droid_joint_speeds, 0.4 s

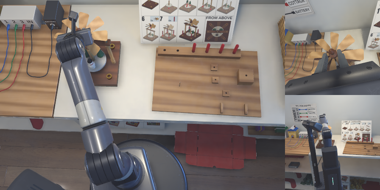R joints -3 2 72 -6 59 7, 536 4 307, 73 -5 -68, -6 -100 1, 30. Torso joints 273. Base. Camera -74 -130 1156, 34 -3 -94, -27 -96 -7

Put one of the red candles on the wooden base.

[0.23, -0.21, 0.07, 0.08, 0.12, -0.13, 0.68, 0.000, 0.000, 0.000, 0.000]
